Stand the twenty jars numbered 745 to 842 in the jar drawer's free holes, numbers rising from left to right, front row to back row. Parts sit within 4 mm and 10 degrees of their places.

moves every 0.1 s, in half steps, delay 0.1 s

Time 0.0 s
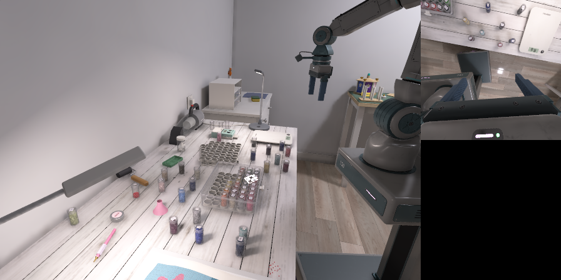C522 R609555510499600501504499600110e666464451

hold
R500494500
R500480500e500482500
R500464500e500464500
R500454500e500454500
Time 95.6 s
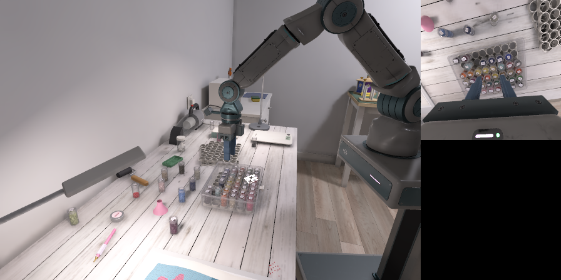C522 R519597454499600498543502590040e583481433

R580500573502522499500
R581500570501522497500
R581502570501520497500
R575504566502518499500
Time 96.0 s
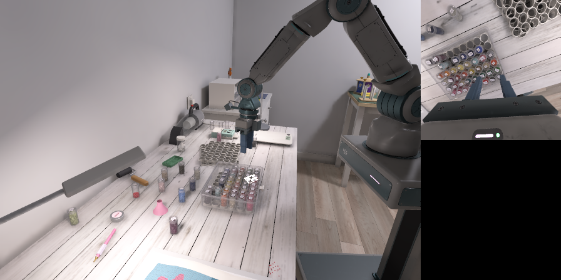C522 R534597467499600499555501583040e589474440

R565512558500514500500
R549516543500510500500
R530518526
R514516511
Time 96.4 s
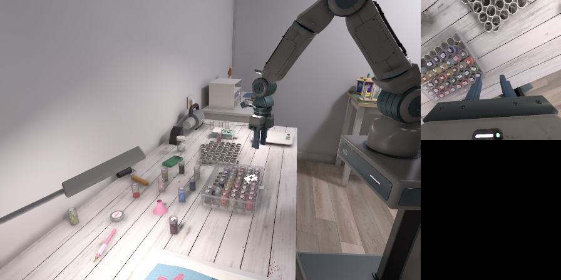C522 R550599481499600500565501576040e593471447

R504512505
hold
R500502500
hold
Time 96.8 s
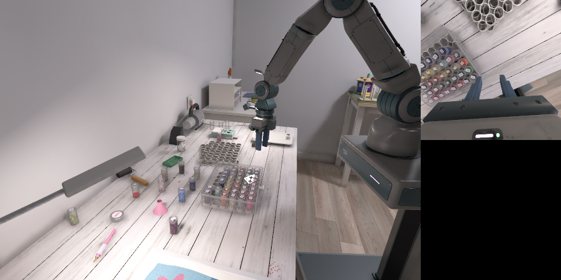C522 R552601483499600500566500575040e592472449

hold
hold
B500500504
B500500515
B500500531
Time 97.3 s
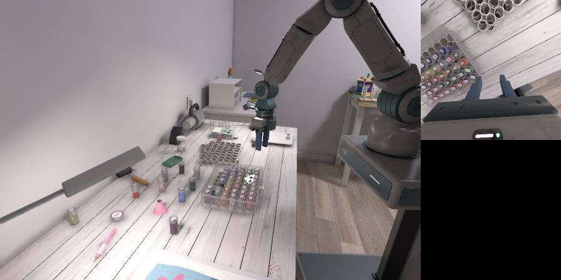C522 R552601483499600500566500575040e592472448

B500500548
R499500498 B500500561
R499500498 B500500569
B500500573
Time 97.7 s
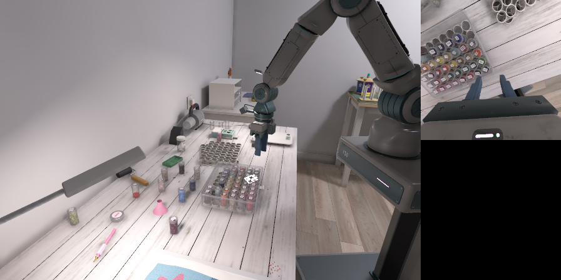C522 R549601471499600500558500581040e592472439

B500500573
B500500569
B500500561
B500500549
